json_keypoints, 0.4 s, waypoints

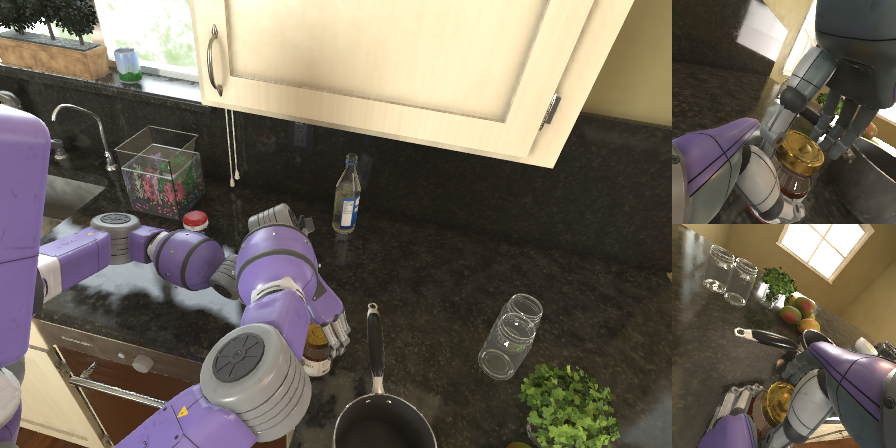R 558 4 100, 0 0 -100, 32 -95 0, 78, tips 15 0 125, 21 93 125, 4 93 125, -12 93 121. L 554 -2 44, -4 -86 -52, -100 4 0, 60, tips 15 -8 125, 21 -82 125, 4 -85 125, -13 -84 121. Camera 289 -379 726, 46 64 -62, 84 -53 9
{"right": {"points": [558.3, 3.9, 219.8, 542.3, 49.9, 99.7, 573.5, -42.8, 99.9], "thumb": [15.4, 0.1, 124.6], "index": [21.3, 92.6, 125.3], "middle": [3.9, 93.1, 125.2], "ring": [-12.5, 93.3, 121.5]}, "left": {"points": [558.2, 100.6, 105.8, 514.0, -0.4, 43.8, 593.7, -3.7, 43.8], "thumb": [15.2, -8.2, 124.5], "index": [21.1, -81.5, 125.4], "middle": [3.6, -84.6, 125.3], "ring": [-13.0, -84.0, 121.5]}}

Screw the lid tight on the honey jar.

{"right": {"points": [556.4, 5.9, 220.1, 514.8, 32.9, 100.4, 596.4, -20.9, 99.8], "thumb": [14.4, -0.2, 124.0], "index": [21.3, 92.8, 125.3], "ring": [-12.4, 92.9, 121.4]}, "left": {"points": [558.3, 101.1, 105.8, 521.3, -0.2, 43.8, 586.5, -3.0, 43.7], "thumb": [15.8, -41.3, 118.6], "index": [20.3, -64.7, 123.3], "middle": [4.6, -73.8, 123.1], "ring": [-12.7, -79.4, 121.5]}}
